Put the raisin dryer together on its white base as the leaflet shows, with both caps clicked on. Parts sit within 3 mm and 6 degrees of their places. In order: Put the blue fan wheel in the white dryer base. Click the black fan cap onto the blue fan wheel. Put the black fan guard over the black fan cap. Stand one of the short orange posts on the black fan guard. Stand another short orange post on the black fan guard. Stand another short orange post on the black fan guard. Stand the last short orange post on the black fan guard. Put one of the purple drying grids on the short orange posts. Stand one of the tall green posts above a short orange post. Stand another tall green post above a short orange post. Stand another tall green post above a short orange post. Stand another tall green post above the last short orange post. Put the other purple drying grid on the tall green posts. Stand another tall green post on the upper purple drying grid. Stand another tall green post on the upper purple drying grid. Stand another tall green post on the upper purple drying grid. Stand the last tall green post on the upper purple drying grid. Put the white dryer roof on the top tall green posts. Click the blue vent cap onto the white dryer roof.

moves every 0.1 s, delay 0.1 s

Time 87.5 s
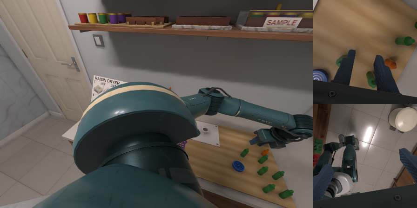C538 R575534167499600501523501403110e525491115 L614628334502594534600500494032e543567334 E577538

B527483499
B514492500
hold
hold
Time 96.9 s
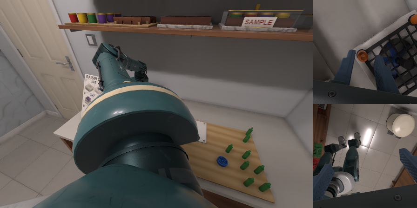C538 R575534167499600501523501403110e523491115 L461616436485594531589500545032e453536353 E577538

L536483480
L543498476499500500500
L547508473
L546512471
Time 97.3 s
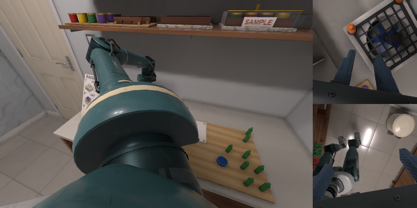C538 R575534167499600500523501403110e523491115 L479611426485594531589500545032e451530351 E577538

L544514468
L541516466
L537518464500499500500e508506505
L533520461e508507505
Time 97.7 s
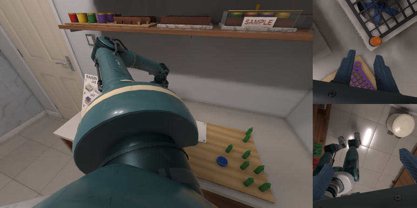C538 R575534167499600501523501403110e523491115 L496618412485594531589500545032e454531353 E577538

L528522458e508508505
L523524456
L518525455499500500500
L512525457
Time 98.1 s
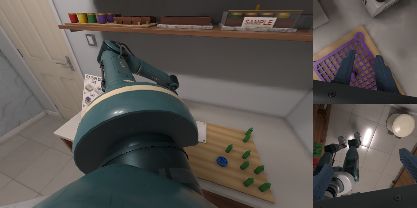C538 R575534167499600501523501403110e523491115 L507628395485594531589500545032e458534355 E577538

L507522463
L504516473
L501510483
hold
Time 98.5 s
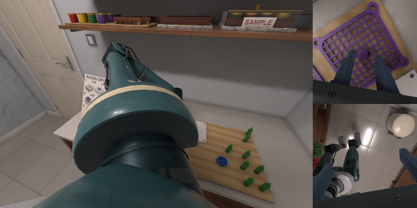C538 R575534167499600501523501403110e523491115 L509635383485594531589500545032e460536356 E577538

L500501498
hold
hold
L499506504
L498513506
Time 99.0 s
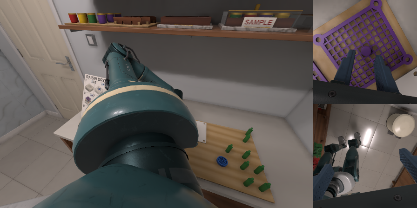C538 R575534167499600501523501403110e523491115 L509636383485594530589500546032e461536356 E577538

L497517506
L497517505
L498515503
L500512501
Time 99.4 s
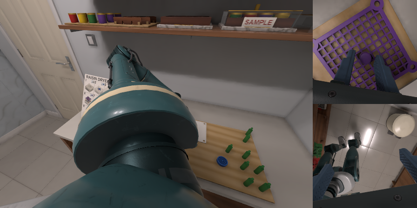C538 R575534167499600501523501403110e523491115 L508643385485594530589500545032e464539357 E577538

L500507500
hold
hold
hold
L500500500500501500468
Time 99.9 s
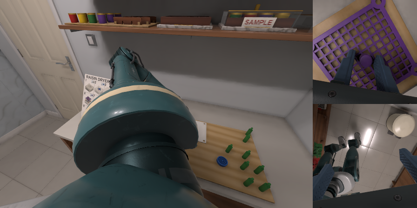C538 R575534167499600501523501403110e523491115 L508645385485594530589500545032e465540358 E577538

hold
hold
hold
hold
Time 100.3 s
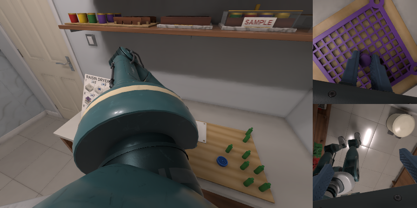C538 R575534167499600501523501403110e523491115 L508645385485594530590500545018e465540358 E577538

hold
L500494500
L500484500
L500471500
L500461500
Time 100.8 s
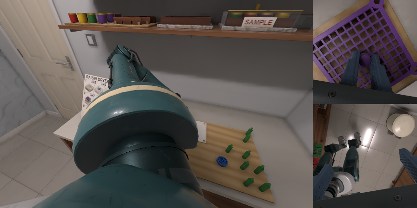C538 R575534167499600501523501403110e523491115 L508640385485594530589500545018e463538357 E577538

L498455503e477485489
L494454507
L487456514
L478460523
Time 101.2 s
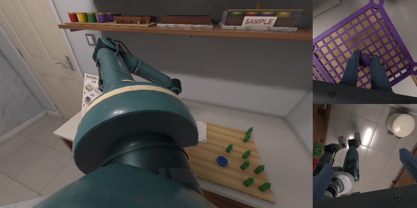C538 R575533167499600501523501403110e523491115 L505619388485594530589500545018e452529351 E577538

L473467533500499500500
L473477542
L477488549
L481497554
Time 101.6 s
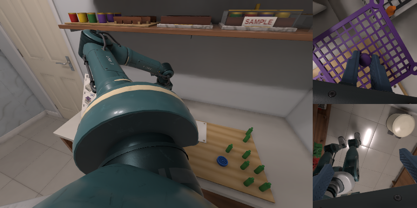C538 R575533167499600501523501403110e523491116 L495609401485594530589500545018e447525347 E577538

L485503556e514516512
L487506556e519521515
L487506555501499500500
L488507552
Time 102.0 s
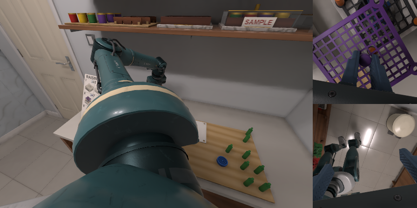C538 R575534167499600501523501403110e523492115 L488611424485594529589500546018e453531352 E577538

L490506545
L493504534
L496502521
L499501509
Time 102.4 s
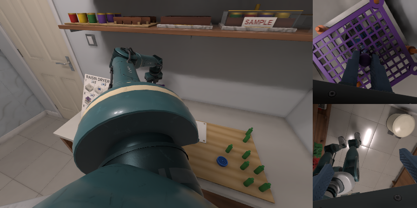C538 R575534167499600501523501403110e523492115 L484613441484594530589500546018e466541358 E577538

hold
hold
L498501506
L496501511
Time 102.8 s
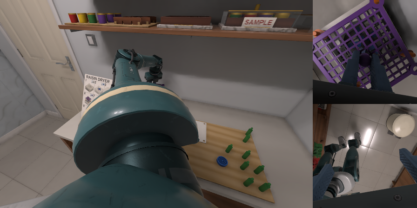C538 R575534167499600501523501403110e523491115 L483613443484594530589500546018e467542358 E577538

L496501513
L496502512
L497506507
L499510503
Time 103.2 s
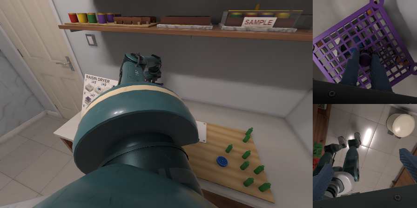C538 R575534167499600501523501403110e523491115 L482614447484594530589500546018e472545359 E577538

L500512500
L500512500
L499511500
L500510500
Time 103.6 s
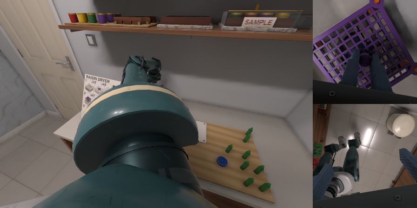C538 R575534167499600501523501403110e523491115 L482619447484594530589500546018e475548360 E577538

hold
L500502500
hold
hold
L500502500500500500514
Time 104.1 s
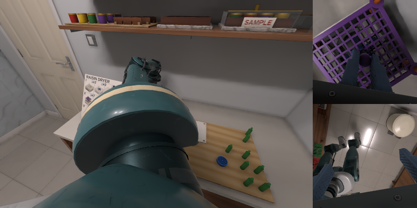C538 R575534167499600501523501403110e523492116 L482620448484594530589500546018e476549360 E577538

hold
hold
hold
L500498500
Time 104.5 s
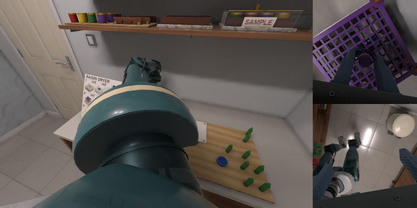C538 R575534167499600501523501403110e523491115 L482621447484594530589500546032e476549360 E577538

L502490499
L506483496501501500500
L519486486501502501500
L532494475502504501500
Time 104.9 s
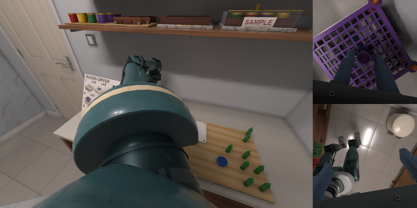C538 R575534167499600501523501403110e523491115 L483616446484594531589500546032e471544359 E577538

L543498468503505501500
L544499466503505501500
L546499465503505501500
L545500465503505501500
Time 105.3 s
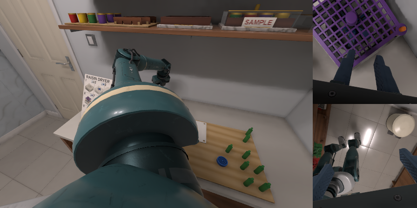C538 R575534167499600501523501403110e523491115 L501615433485592536592500540032e466540358 E577538

L546500465502506501500
L545500465502506502500
L545499465503505501500
L545500465503505501500
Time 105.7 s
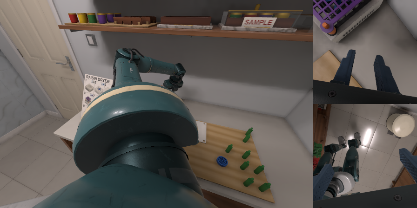C538 R575534167499600500523501403110e523491115 L518615421486590540594500533032e467541358 E577538

L546500465503505501500
L546501466503505501500
L546502466503505501500
L545503466503506501500
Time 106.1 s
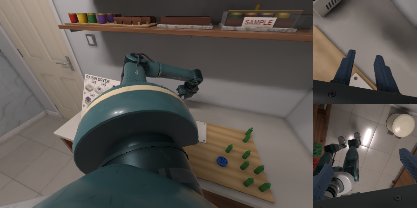C538 R575534167499600501523501403110e523491115 L537615407488588546597500526032e475546360 E577538

L545504465503506501500e533515501
L545505466503505500500e535515499
L546505466503505500500e539515497
L545507465503505501500
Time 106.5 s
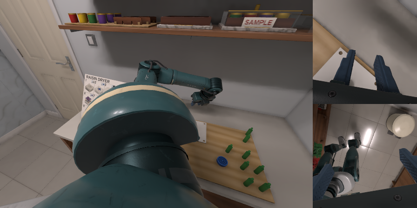C538 R575534167499600501523501403110e523492115 L558617391491585551598500518032e492554360 E577538

L545506466504505501500
L545508466504505500500
L546508466503505500500
L545509466503506500500
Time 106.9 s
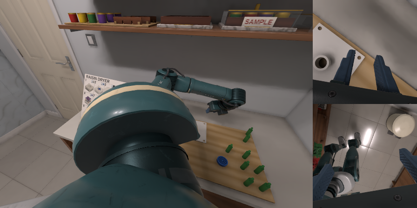C538 R575534167499600501523501403110e523491115 L578619377494583556599500510032e510561356 E577538

L545509466503506500500
L545509465503505500500
L545508465504505500500
L545508466504505500500
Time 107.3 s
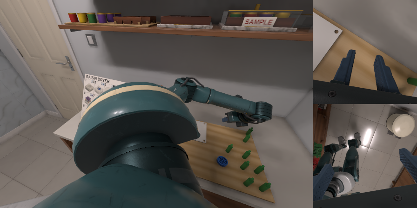C538 R575534167499600501523501403110e523491115 L594623364497581559600500504032e524565348 E577538

L543508467503506500500
L539508470503505499500
L531506477502504499500
L522504484502503499500
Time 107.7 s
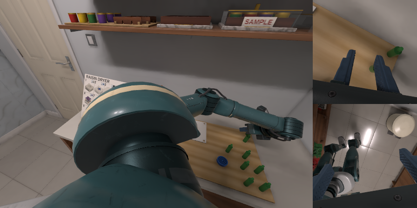C538 R575534167499600501523501403110e522491115 L614626350502577564600500496032e543569332 E577538

L512502492
hold
hold
L499500500
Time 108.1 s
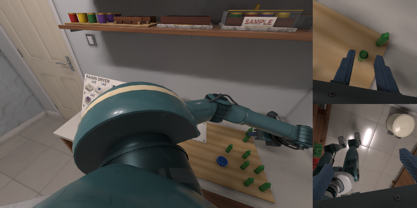C538 R575534167499600501523501403110e523491115 L618627347504576565600500494032e545569329 E577538

hold
Le502490502
Le505483502
Le507481501
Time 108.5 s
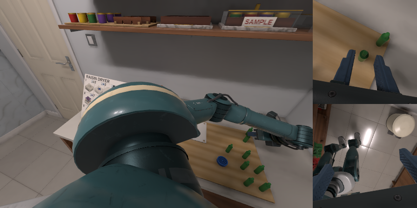C538 R575534167499600501523501403110e523491115 L618627347504576565600500494032e546566329 E577538

Le507481500
Le507482499
Le507483498
Le507484497
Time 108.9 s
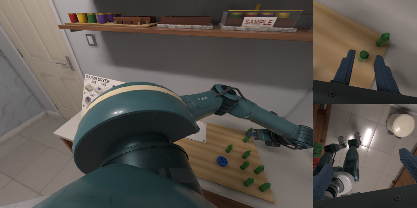C538 R575534167499600501523501403110e523491115 L618627347504576565600500494032e548559329 E577538

Le507483496
Le506487496
hold
hold
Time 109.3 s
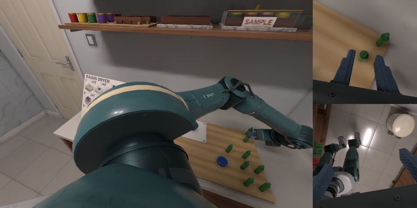C538 R575534167499600501523501403110e523491115 L618627347504576565600500494032e550554328 E577538

hold
L500506504
L501512508
L501518512
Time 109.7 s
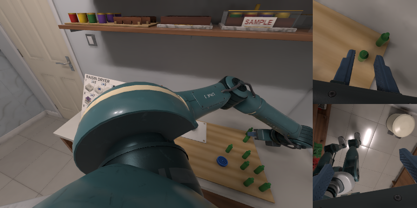C538 R575534167499600501523501403110e523491115 L618629348504576564600500494032e550555327 E577538

L501521513
L500522510499499500500
L500520505
L500516501500500500500
